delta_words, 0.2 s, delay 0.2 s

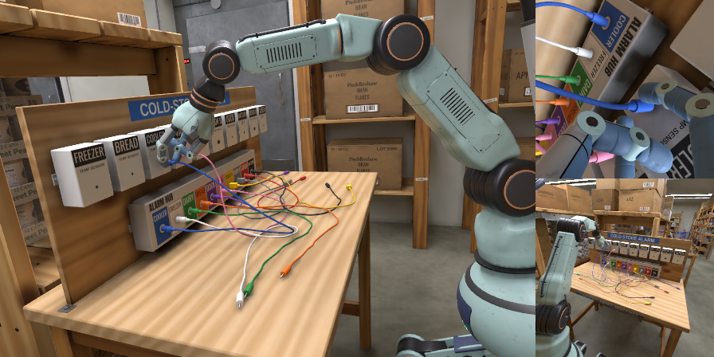R -224 154 787, -54 81 20, -77 -58 27, 34, tips 0 29 101, 20 11 146, -20 11 146. Base. Camera 371, -2 26 97, 100 8 0

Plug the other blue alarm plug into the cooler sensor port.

R right 1 down 1 near 1 tipaway 0 close 2t500500501i497499501m503499501 B500500500
